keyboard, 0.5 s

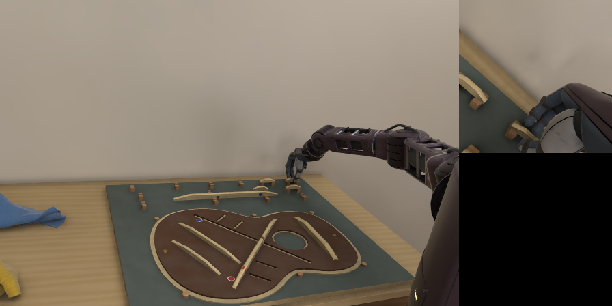R 271 521 1230, -2 100 5, -35 -5 93, 14, tips 13 25 104, 20 53 105, 6 51 105, -8 34 55, -17 33 50. Base. Camera 558, 5 35 93, 99 -13 0

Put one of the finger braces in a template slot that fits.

> x10 thumb 0 6 -1 index 0 -3 0 middle 0 -4 -1 ring 0 0 -1
